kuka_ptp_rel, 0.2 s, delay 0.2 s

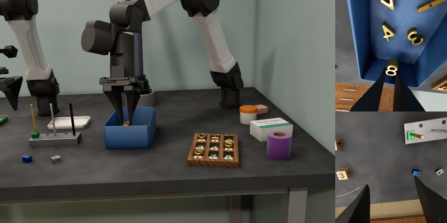R joints 1 23 76 80 90 -3, 396 -296 121, 1 0 -100, -6 100 0, 75. L joints 49 28 83 53 106 41, 358 -11 64, 39 -2 -92, 9 100 1, 18. Camera 1157 81 324, -96 1 -29, 2 100 -4

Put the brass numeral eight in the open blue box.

L: PTP_REL {A1 0.00, A2 0.11, A3 2.14, A4 -3.49, A5 0.00, A6 0.02}
L: GRIP(7.9)
